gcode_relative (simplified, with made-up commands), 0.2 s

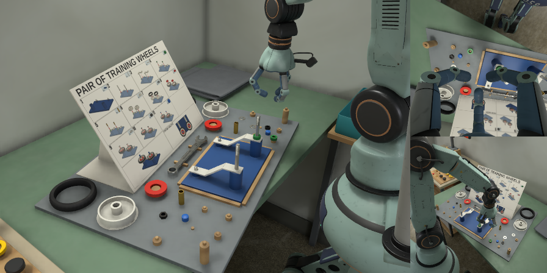R 253 -156 181, 1 0 -100, 33 95 0, 31, tips 0 -24 133, 20 11 133, -20 12 132. Base. Camera 35 789 644, 35 -77 -53, -91 -42 0

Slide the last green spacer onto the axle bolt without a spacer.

G91 G1 X-4.9 Y-23.0 Z-33.5 A0.1 B0.2 C0.5 S30.8
